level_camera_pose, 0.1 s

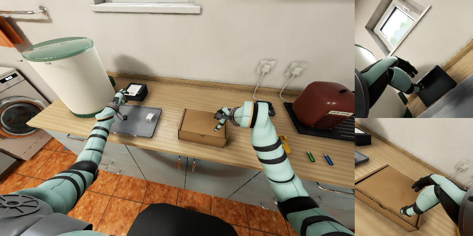R 163 426 362, -33 94 8, 23 0 97, 55, tips 13 5 105, 18 74 105, 4 73 106. L -316 486 628, 17 55 82, -10 84 -54, 28, tips 13 -19 105, 18 -60 105, 4 -60 105. Base. Head 13 43. Camera 569, -1 74 68, 100 2 0
R541607340467594508523500597055t500500500i500500500m500500500 L421621407517555582490584446028t500500500i500500500m500500500 B500500500 E500500

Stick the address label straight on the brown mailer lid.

Ri500501500 Lt500501500i500499501m500501500
